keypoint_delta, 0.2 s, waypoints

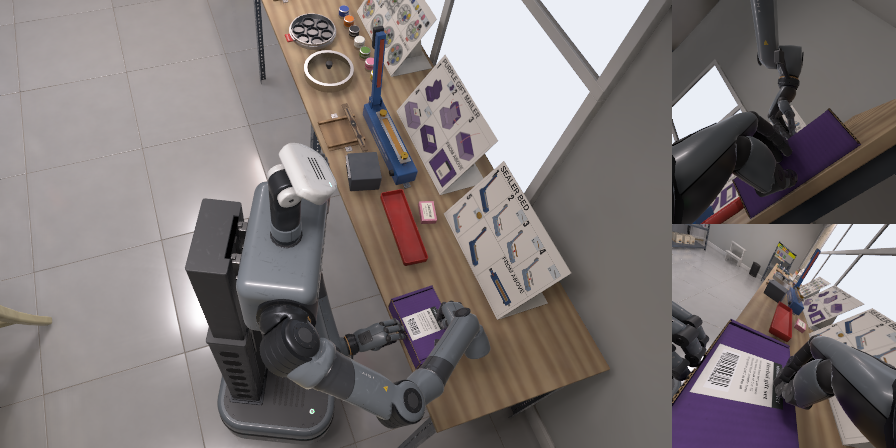R 418 1572 587, -7 99 12, -5 -13 99, 0, tips 16 44 122, 24 53 125, 6 52 124, -13 51 121. L 285 1615 544, 77 58 27, -54 82 -20, 21, tips 17 -28 124, 25 -65 125, 6 -66 125, -14 -66 121. Base. Camera 2458, 5 86 50, 100 -6 0

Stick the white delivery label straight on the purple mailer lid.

R492505517501500498501500498t501504499i500494498m500499500r500500500 L500500500t500500500i500500500m500501500r500500500 B500500500
